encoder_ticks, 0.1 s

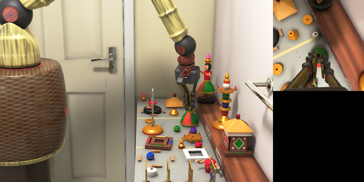R joints -5 54 3 94 42 25 -99, 698 142 91, 13 30 -95, 92 -39 0, 7. Torso joints 251. Camera 517 -1379 591, -3 96 -28, 100 3 -1
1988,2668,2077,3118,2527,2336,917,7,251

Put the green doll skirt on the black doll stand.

1978,2650,2063,3133,2463,2349,1037,5,251
